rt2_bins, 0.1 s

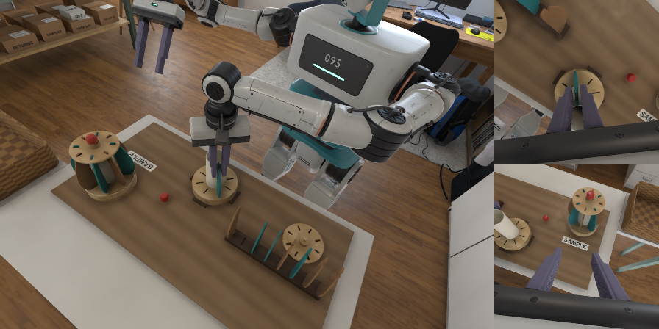R 481 -375 282, 52 26 -81, 44 -90 0, 56. L 505 -40 145, 0 1 -100, 85 -52 0, 15. Base. Camera 792 270 656, -53 -41 -75, -70 70 11

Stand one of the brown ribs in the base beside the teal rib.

0 128 128 128 128 128 128 144 128 128 130 128 128 128 225 128 128 128
